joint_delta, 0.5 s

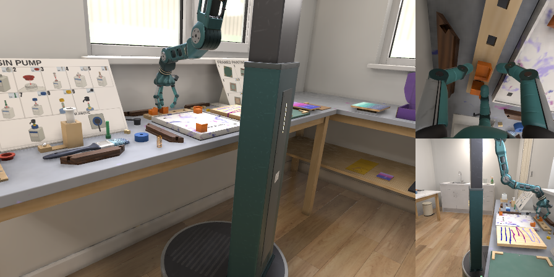R joints 23 7 74 -8 -41 -167, 442 -164 818, 0 0 -100, -85 52 0, 52, tips 0 -34 153, 30 17 153, -30 17 153. Torso joints 826. Base. Camera -386 896 1086, 46 -83 -31, -87 -49 5

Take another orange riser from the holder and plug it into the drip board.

R501513440505549490499i500500500m499501500 B500500500
